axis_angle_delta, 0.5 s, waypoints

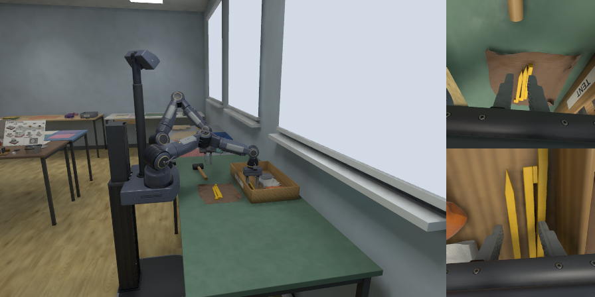R 626 -68 39, 0 -1 -100, -100 4 0, 50. L 382 136 140, 1 -39 -92, 100 1 0, 20. Base. Camera 144 -1588 688, 19 95 -25, 98 -19 0

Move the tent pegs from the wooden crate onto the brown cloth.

right position: -0.1 -0.2 -0.3; rotation: 0.97 0.11 0.22 0.2
left position: 0.0 0.0 0.0
base: 0.0 0.0 0.0
